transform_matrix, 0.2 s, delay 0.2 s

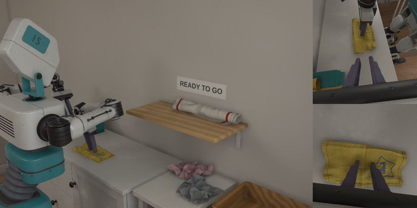R 421 105 63, 21 0 -98, -1 -100 0, 35. L 418 326 207, 0 -57 -82, -100 0 0, 26. Base. Camera -529 -1360 839, 68 68 -29, 71 -71 -1
right matrix: 0.977 -0.011 0.213 0.421 -0.011 -1.000 0.000 0.105 0.213 -0.002 -0.977 0.063; gripper: 0.035
left matrix: -0.001 -1.000 0.001 0.418 -0.822 0.000 -0.570 0.326 0.570 -0.002 -0.822 0.207; gripper: 0.026
base: 0.000 0.000 0.000

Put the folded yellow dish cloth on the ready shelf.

right matrix: 0.977 -0.010 0.214 0.421 -0.011 -1.000 0.001 0.105 0.214 -0.003 -0.977 0.060
